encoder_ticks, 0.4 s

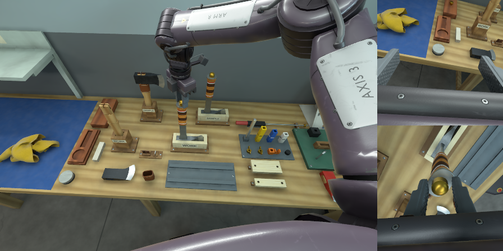R joints 114 9 -129 69 -65 34 37, 592 -96 302, 0 -1 -100, -92 -39 0, 32. L joints 36 128 -115 110 52 35 -88, 265 542 304, 88 -24 -42, -22 -97 10, 110. Torso joints 816. Base. Head -13 52. Camera 128 -14 760, 60 -14 -79, -22 -97 0
3340,2148,578,2833,1309,2431,2464,32,2454,3501,744,3302,2636,2441,1048,110,816,0,0,2048,1900,2639

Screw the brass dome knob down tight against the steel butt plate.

3340,2154,580,2836,1311,2431,1917,32,2454,3500,743,3301,2636,2441,1048,110,816,0,0,2048,1901,2639
